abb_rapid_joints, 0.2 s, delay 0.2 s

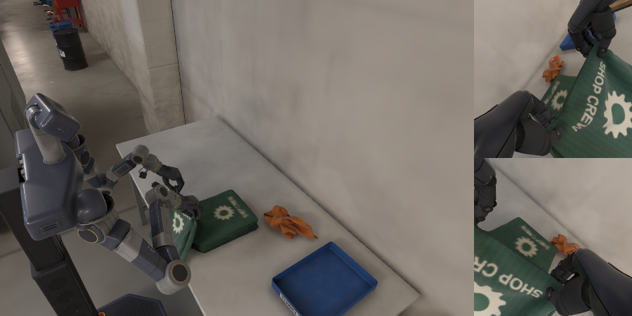R joints 44 51 -88 124 17 -93 61, 435 -95 227, 10 1 -99, 99 5 10, 3, tips 14 43 122, 19 61 126, 3 60 125, -12 55 122, -27 55 110. L joints 46 28 -64 121 30 -86 3, 439 90 227, 9 -6 -99, -83 54 -11, 0, tips 21 -45 122, 17 -62 126, 4 -57 124, -13 -54 122, -28 -55 109. Torso joints 669. Base. Camera 89 -1023 1231, 43 69 -59, 85 -53 -1
T_ROB_R: MoveAbsJ [43.6,50.8,-88.0,123.8,16.9,-93.1,60.6], vmax, fine, tool0;
T_ROB_R: g_MoveTo 2.6;
T_ROB_R: Set_thumb [14.1,42.9,122.0];
T_ROB_R: Set_index [19.3,61.2,125.8];
T_ROB_R: Set_middle [3.3,59.8,125.3];
T_ROB_R: Set_ring [-12.4,55.1,121.9];
T_ROB_R: Set_little [-27.3,54.8,109.6];
T_ROB_L: MoveAbsJ [46.1,28.0,-63.9,120.6,30.0,-85.7,3.0], vmax, fine, tool0;
T_ROB_L: g_MoveTo 0.0;
T_ROB_L: Set_thumb [21.0,-45.3,121.7];
T_ROB_L: Set_index [17.4,-61.9,125.8];
T_ROB_L: Set_middle [4.4,-57.5,124.1];
T_ROB_L: Set_ring [-13.0,-53.9,122.1];
T_ROB_L: Set_little [-28.0,-55.5,109.1];
Set_torso [669.0];
Set_base [0.0,0.0,0.0];

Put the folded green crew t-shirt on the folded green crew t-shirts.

T_ROB_R: MoveAbsJ [43.6,50.8,-88.1,124.3,16.7,-93.4,60.8], vmax, fine, tool0;
T_ROB_R: g_MoveTo 0.0;
T_ROB_R: Set_thumb [19.3,69.2,108.2];
T_ROB_R: Set_index [19.9,40.2,117.3];
T_ROB_R: Set_middle [4.2,50.5,121.2];
T_ROB_R: Set_ring [-12.5,54.0,121.3];
T_ROB_R: Set_little [-27.2,54.7,109.6];
T_ROB_L: MoveAbsJ [46.3,27.8,-64.1,121.1,29.8,-86.0,3.0], vmax, fine, tool0;
T_ROB_L: Set_thumb [19.1,-69.8,107.9];
T_ROB_L: Set_index [19.5,-39.2,116.9];
T_ROB_L: Set_middle [4.7,-51.7,121.6];
T_ROB_L: Set_ring [-13.0,-53.7,122.0];
T_ROB_L: Set_little [-27.9,-55.4,109.1];
Set_base [93.3,-1.8,0.0];
